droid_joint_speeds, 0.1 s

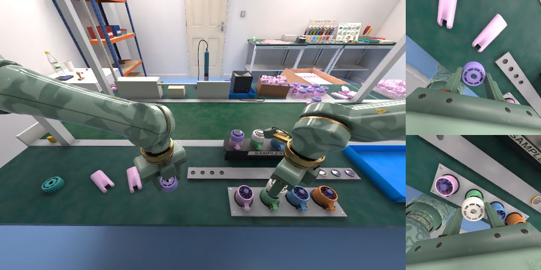R joints 143 49 -129 132 -102 80 -172, 419 -213 94, -1 0 -100, 68 -73 -1, 50. L joints 132 29 -115 123 125 -81 145, 435 101 92, 0 0 -100, 57 -82 0, 50. Torso joints 169. Base. Head 0 42. Camera 231 0 456, 74 0 -67, 0 -100 0

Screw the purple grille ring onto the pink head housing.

[0.00, -0.01, 0.00, -0.01, 0.00, 0.00, 0.00, 0.60, -0.04, -0.29, 0.08, -0.09, 0.05, 0.05, 0.08, 0.60, 0.000, 0.000, 0.000, 0.00, 0.00, 0.00]
